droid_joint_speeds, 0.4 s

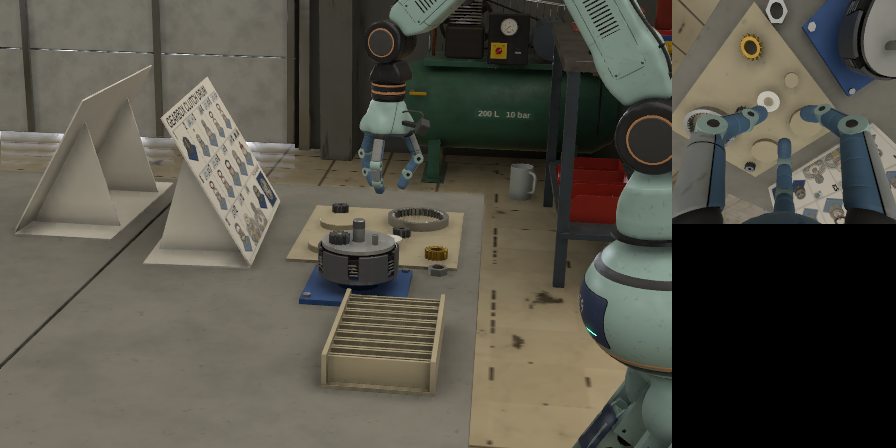R joints 26 16 110 6 46 -37, 393 -190 133, 1 1 -100, 99 14 1, 44, tips 0 -30 147, 26 15 146, -26 15 146. Torso joints 271. Base. Camera 548 1740 644, -3 -96 -29, -100 3 1

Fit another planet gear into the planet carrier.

[0.44, 0.23, -0.01, 0.08, -0.17, -1.34, 0.69, 0.000, 0.000, 0.000, 0.000, 0.000, 0.000, 0.000, 0.000, 0.000, 0.000, 0.000, 0.000, 0.000]
